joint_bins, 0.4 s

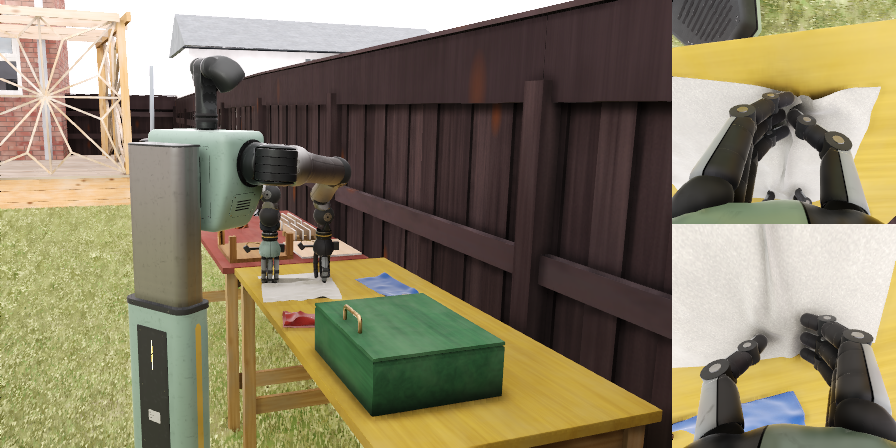R joints 85 0 -116 52 -63 10 105, 631 -21 21, 4 3 -100, 74 66 6, 37, tips 0 -29 145, 23 27 147, 0 27 147, -23 26 147. L joints 87 25 -115 97 -64 -5 23, 486 119 19, -2 0 -100, 75 67 -2, 0, tips 0 12 145, 23 2 146, 0 -5 147, -23 2 145. Torso joints 789. Base. Camera -1277 -1286 634, 83 53 -18, 54 -84 1

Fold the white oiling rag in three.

126 126 127 124 129 129 126 76 128 128 128 128 128 128 128 128 128 128 128 128 128 128 128 127 128 128 128 0 128 128 128 128 128 128 128 128 128 128 128 128 128 128 128 128
